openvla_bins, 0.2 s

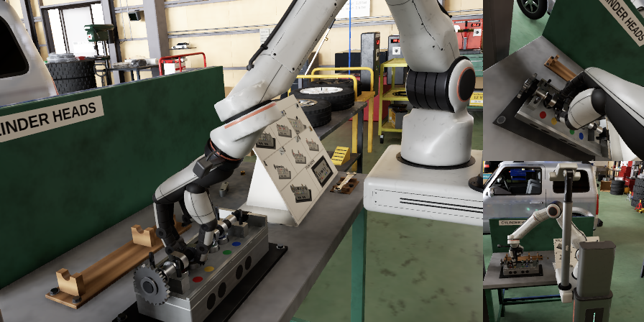R -92 166 766, 9 95 29, -87 -7 50, 19, tips 21 46 176, 34 84 178, 8 88 178, -15 61 79, -32 59 72. Base. Camera 476, -6 -95 -29

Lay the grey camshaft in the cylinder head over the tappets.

128 130 129 128 128 128 8 125 98 140 131 141 133 128 142 135 128 128 128 128 128 128 128 128 128
